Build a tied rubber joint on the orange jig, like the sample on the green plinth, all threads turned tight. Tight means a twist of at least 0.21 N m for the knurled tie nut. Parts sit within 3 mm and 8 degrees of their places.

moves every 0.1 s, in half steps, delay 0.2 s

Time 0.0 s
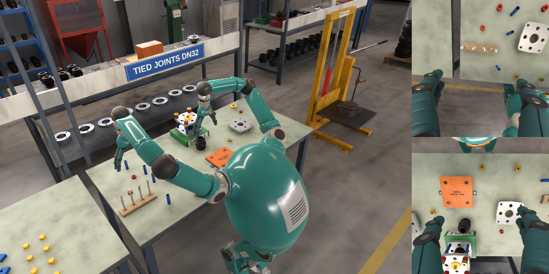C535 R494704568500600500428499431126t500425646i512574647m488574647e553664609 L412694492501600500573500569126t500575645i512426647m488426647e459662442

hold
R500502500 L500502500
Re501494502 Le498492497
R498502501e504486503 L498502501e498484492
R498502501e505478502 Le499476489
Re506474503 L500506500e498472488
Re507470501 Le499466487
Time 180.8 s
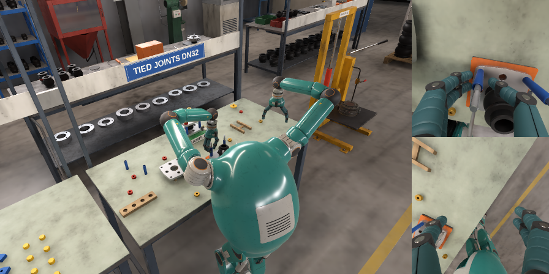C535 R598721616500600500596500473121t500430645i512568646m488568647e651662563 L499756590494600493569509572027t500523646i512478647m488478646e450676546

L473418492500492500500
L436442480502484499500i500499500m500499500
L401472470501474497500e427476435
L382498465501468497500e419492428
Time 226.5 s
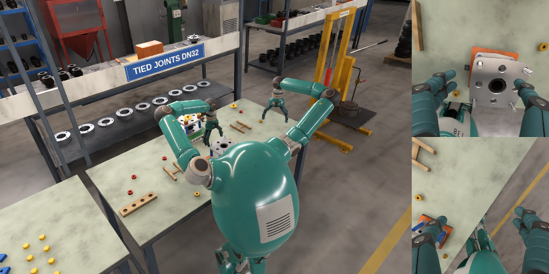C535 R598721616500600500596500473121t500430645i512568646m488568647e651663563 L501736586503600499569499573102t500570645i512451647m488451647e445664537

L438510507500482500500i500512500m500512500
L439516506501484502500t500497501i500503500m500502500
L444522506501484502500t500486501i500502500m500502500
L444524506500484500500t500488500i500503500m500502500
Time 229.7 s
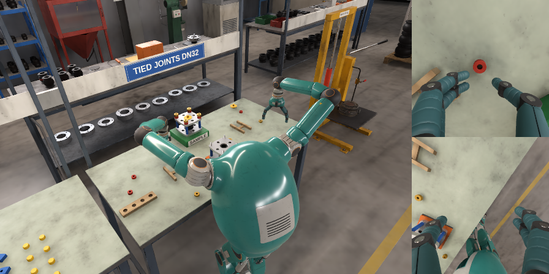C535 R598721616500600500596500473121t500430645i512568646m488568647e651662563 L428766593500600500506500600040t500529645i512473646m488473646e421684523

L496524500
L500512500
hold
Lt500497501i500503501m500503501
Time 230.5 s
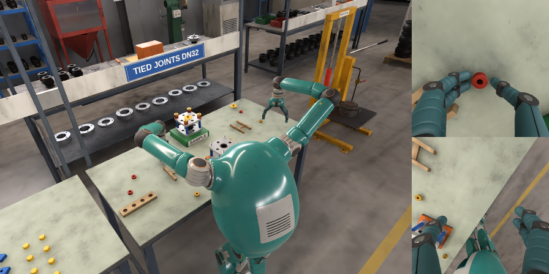C535 R598721616500600500596500473121t500430645i512568646m488568647e651662563 L424772593500600500506500600030t500524646i512477647m488477647e421688524

Lt500469483i500527489m500526489
Lt500472485
hold
Li500524490m500523490
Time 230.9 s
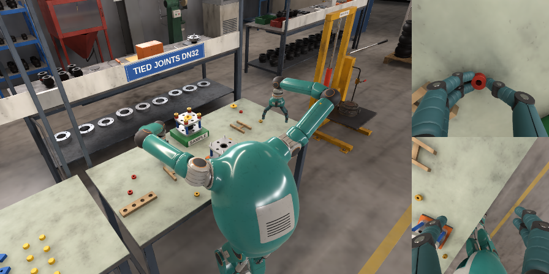C535 R598721616500600500596500473121t500430645i512568646m488568647e651662563 L424773593500600500506500600016t500516643i512483645m488483645e421688524

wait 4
L498502501
Lt500474486i500523490m500522490
hold
hold
L507476501
L520450503500504500500
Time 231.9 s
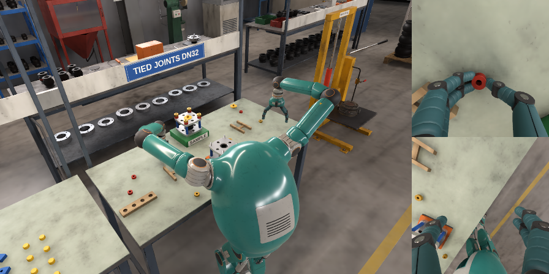C535 R598721616500600500596500473121t500430645i512568646m488568647e651662563 L424773594500600500506500600016t500516643i512483645m488484645e421688524

L552436508500510500500
L585440510500516500500
L604446511500520500500
L611452511500522500500e534462525
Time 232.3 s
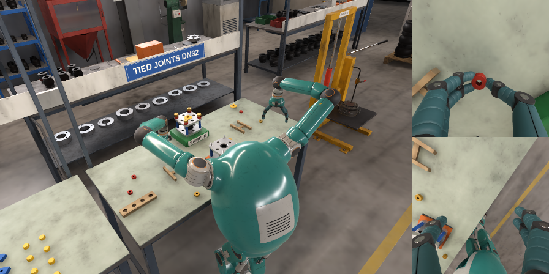C535 R598721616500600500596500473121t500430645i512568646m488568647e651662563 L432763594500600500511500599016t500516643i512483645m488484645e421683524

L611454511499522498500
L613454510499522498500
L613456510499522498500
L611454511500522500500
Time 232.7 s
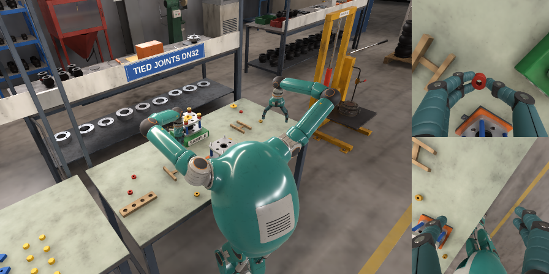C535 R598721616500600500596500473121t500430645i512568646m488568647e651662563 L455752597500600500527500596016t500516643i512483645m488484645e428675529

L611454511500522500500
L611456511499522498500
L611458511499522498500e565480535
L613462510502522499500e574476534
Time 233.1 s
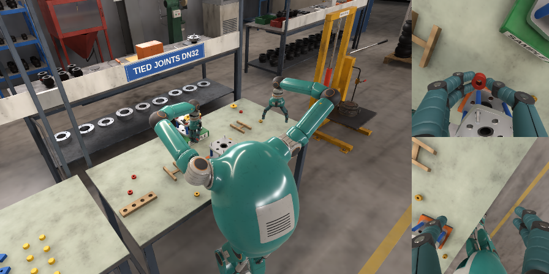C535 R598721616500600500596500473121t500430645i512568646m488568647e651662563 L480742599500600500542500591016t500516643i512483645m488484645e439671536

L616474511502522499500
L616488511500522500500
L609500511499522498500
L596506508500518500500
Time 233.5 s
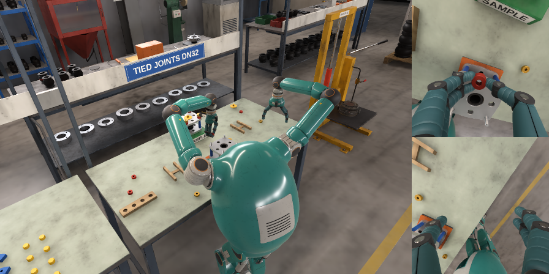C535 R598721616500600500596500473121t500430645i512568646m488568647e651662563 L504735602500600500557500582016t500516643i512483645m488484645e455667544

L570506507502514499500
L543504504502508499500
L522502502
L510502501500502500500
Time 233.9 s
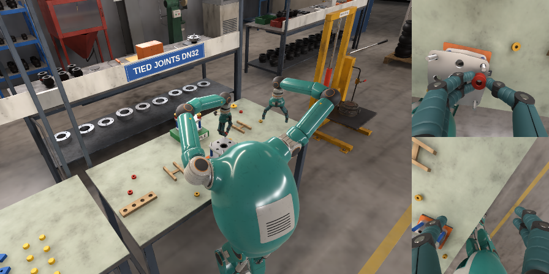C535 R598721616500600500596500473121t500430645i512568646m488568647e651662563 L523736603500600500567500575016t500516643i512483645m488484645e470669550

L505500502
hold
L500500500
hold
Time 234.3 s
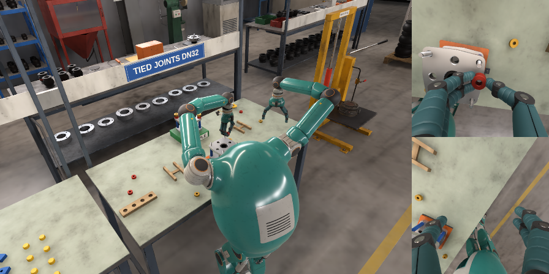C535 R598721616500600500596500473121t500430645i512568646m488568647e651662563 L525737604500600500567500574016t500516643i512483645m488484645e473670551

Lt500474487
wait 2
L487502510
L474506519
L472510520t500475488m500521491
L480514513
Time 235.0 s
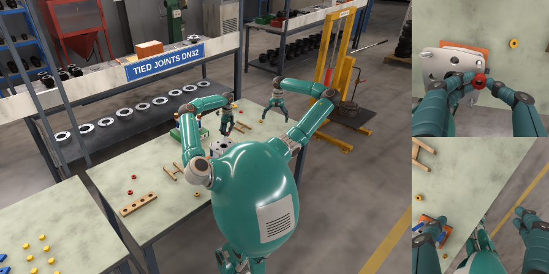C535 R598721616500600500596500473121t500430645i512568646m488568647e651662563 L524737604500600500568500574016t500516643i512483645m488484645e472670551

L490516508
L498516501t500476488i500522490
L502512499m500520492
Li500521491
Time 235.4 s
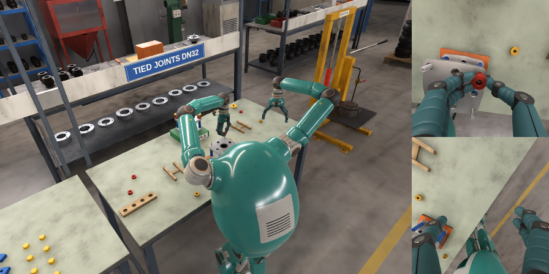C535 R598721616500600500596500473121t500430645i512568646m488568647e651662563 L520739607500600500567500574016t500516643i512483645m488484645e471673552

L498502501t500477489m500519492
hold
hold
hold
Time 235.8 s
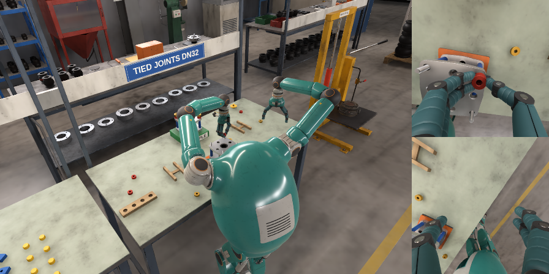C535 R598721616500600500596500473121t500430645i512568646m488568647e651662563 L520741607500600500567500574016t500516643i512483645m488484645e471673552

L500508500
L500518500
L499522498t500478490i500520492
L500518500
L498510501m500518492
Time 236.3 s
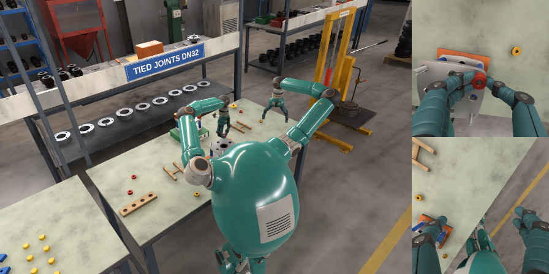C535 R598721616500600500596500473121t500430645i512568646m488568647e651662563 L520743607500600500567500574016t500517644i512483645m488484645e470674552

Lm500518493
Li500519492
L500500500t500478489m500517493
Lt500483492i500515494m500513495
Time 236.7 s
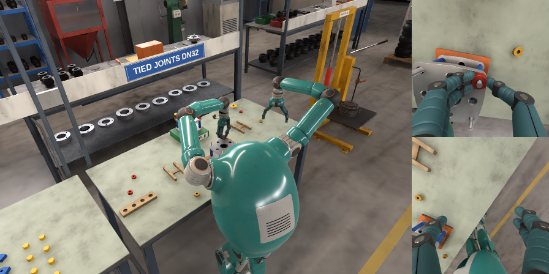C535 R598721616500600500596500473121t500430645i512568646m488568647e651662563 L520745607500600500567500574017t500518644i512483645m488484645e470675553

Lt500494498i500505499m500505499
Lt500501500i500499500m500499500
Lt500502500i500498500m500498500
Lt500502500i500497500m500497500
Lt500503500i500496500m500496500
Lt500507500i500493500m500492500
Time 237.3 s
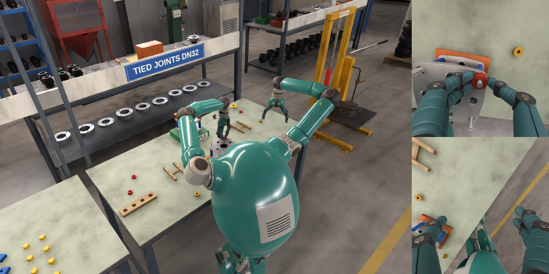C535 R598721616500600500596500473121t500430645i512568646m488568647e651662563 L520745607500600500567500574022t500521645i512481646m488482646e470675553

Li500494501
Lt500505501m500495501
hold
Li500498501
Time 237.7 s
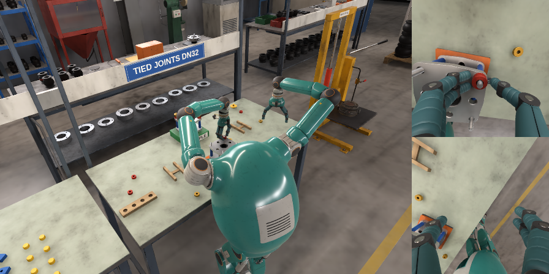C535 R598721616500600500596500473121t500430645i512568646m488568647e651662563 L520745607500600500567500574035t500527645i512475646m488475646e470675553

hold
Li500498500
Li500498500
hold
L500496500i500498501
L496474497m500499500
L486450496500498500500t500501500i500499500
L455448481500490500500
L420462467500482500500m500499500e426460461
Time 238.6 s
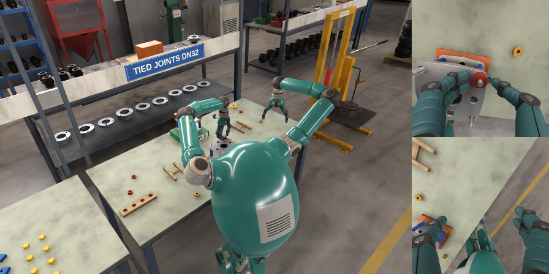C535 R598721616500600500596500473121t500430645i512568646m488568647e651662563 L519743607500600500567500574039t500528646i512472647m488473647e470674552

L397480459500478500500e409466452
L391496455499476498500e407478448
L391512455497476499500
L391518455498476501500
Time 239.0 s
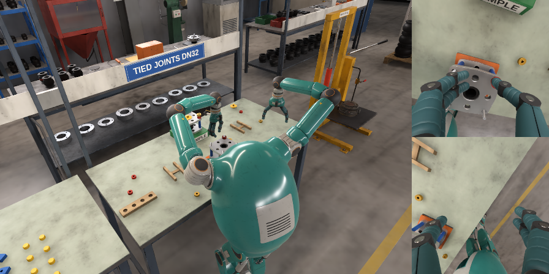C535 R598721616500600500596500473121t500430645i512568646m488568647e651662563 L505734601500600501559500581040t500529646i512472647m488472647e456666545

L391524455498478501500
L391528455500478500500
L393530456500476500500e433506437
L393530456498476501500e441506434
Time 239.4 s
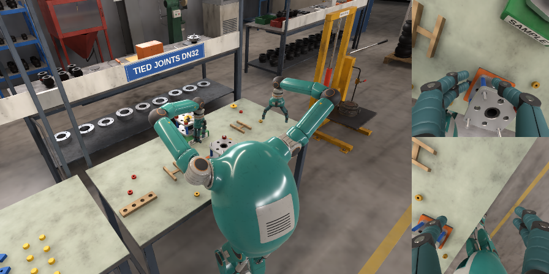C535 R598721616500600500596500473121t500430645i512568646m488568647e651662563 L481738591500600500543500590040t500529646i512472647m488472647e437666532

L393530456498476501500e445512434
L392530457500476500500e449516432
L392530457500478500500
L392530457499478503500
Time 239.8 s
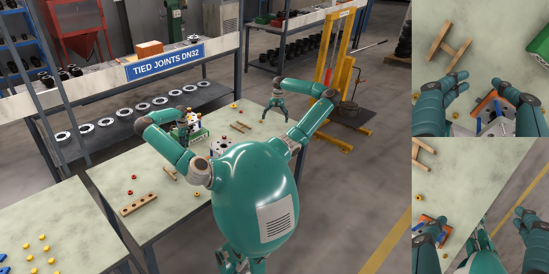C535 R598721616500600500596500473121t500430645i512568646m488568647e651662563 L458744582501600500527500596040t500529646i512472647m488472647e424668518

L393530456499476503500
L393530456500476500500
L392530454500476500500e477516442
L391530455499476503500e482512446
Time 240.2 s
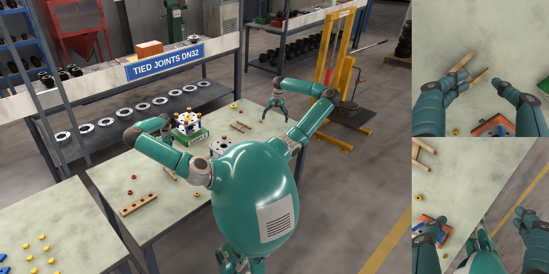C535 R598721616500600500596500473121t500430645i512568646m488568647e651662563 L435751572500600500509500600040t500529646i512472647m488472647e414672503

L393528456501478502500e484516454
L393530456500478500500
L402530459498478501500
L413526463498480501500
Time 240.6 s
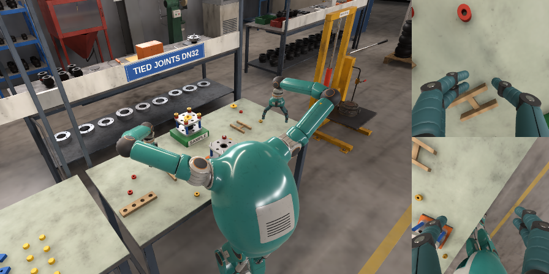C535 R598721616500600500596500473121t500430645i512568646m488568647e651662563 L411757563500600500492500600040t500529646i512472647m488472647e410676491

L436516476501486502500
L459510484501492502500
L480504493
L492502498500498500500
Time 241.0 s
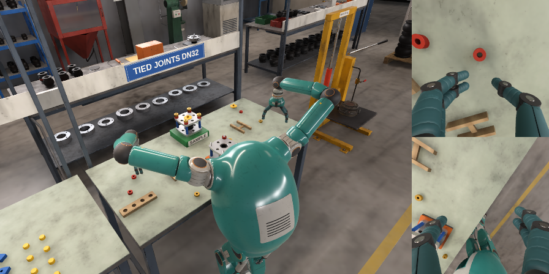C535 R598721616500600500596500473121t500430645i512568646m488568647e651662563 L393763555501600500478500598040t500529646i512472647m488472647e408680486

L497500499
hold
hold
hold
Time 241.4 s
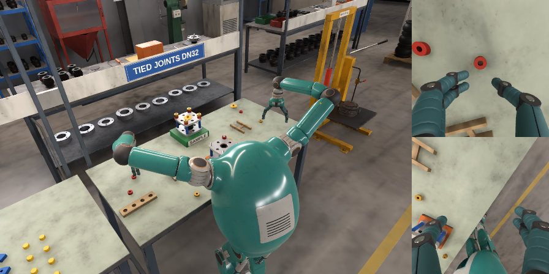C535 R598721616500600500596500473121t500430645i512568646m488568647e651662563 L390763554501600500476500597040t500529646i512472647m488472647e408681485

L485514497
L471526493
L471532493
L479532496
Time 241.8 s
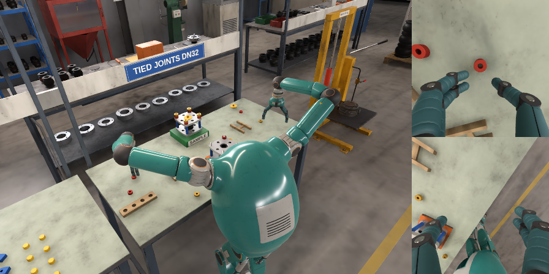C535 R598721616500600500596500473121t500430645i512568646m488568647e651662563 L388765553501600500476500597040t500529646i512472647m488472647e408681485

L487528498
L495522498
L499512498
L500504500
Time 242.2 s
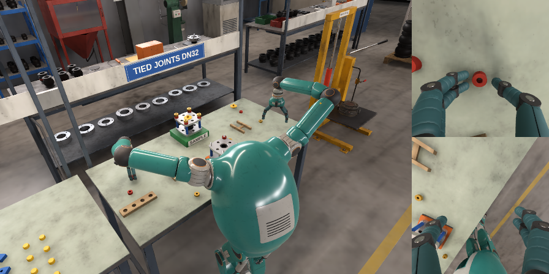C535 R598721616500600500596500473121t500430645i512568646m488568647e651662563 L384772552501600500476500597040t500529646i512472647m488472647e407684487

Lt500495500i500504500m500504500
Lt500489500i500511500m500511500
Lt500491498i500507499m500507499
Lt500479492i500516495m500517495
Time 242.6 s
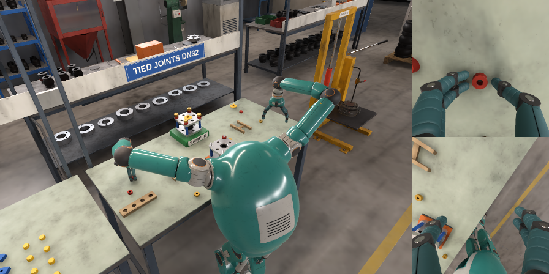C535 R598721616500600500596500473121t500430645i512568646m488568647e651662563 L384772552501600500476500597037t500527646i512473647m488473647e407685488

Lt500469484i500525490m500525490
Lt500469483i500526489m500527488
L500500500m500526489
Lt500477488i500520492m500521491
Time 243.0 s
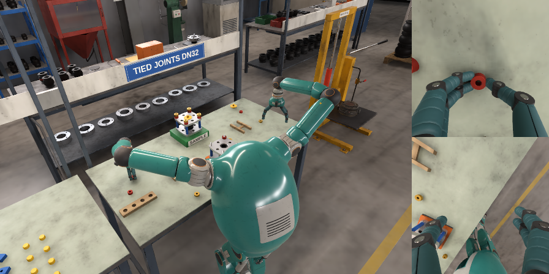C535 R598721616500600500596500473121t500430645i512568646m488568647e651662563 L384773552501600500476500597017t500516643i512482645m488482645e407685488

Lt500478489i500519493m500520492
Li500518493m500519492
Lt500479490
L502496499i500518493m500519493
L508472502500502500500t500480491m500518493e503482496
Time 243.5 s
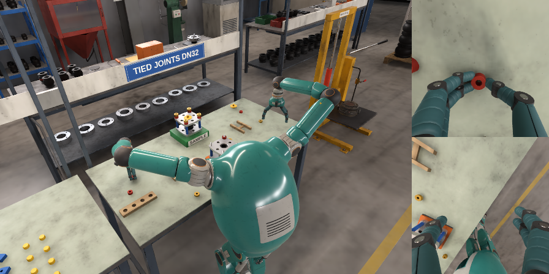C535 R598721616500600500596500473121t500430645i512568646m488568647e651662563 L384773552501600500476500597016t500516643i512483645m488483645e407685488

L523448508500506500500
L558446518500516500500i500517494
L594456526500526500500
L613462531500532500500
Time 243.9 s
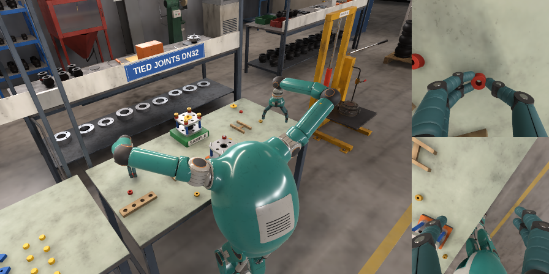C535 R598721616500600500596500473121t500430645i512568646m488568647e651662563 L386767553501600500478500598016t500516643i512483645m488483646e407682487

L617466534500532500500t500481492i500516494m500517494
L620470534500534500500e513476532
L619470533499534498500t500482492m500516494e517472543
L619468533499532498500i500515494
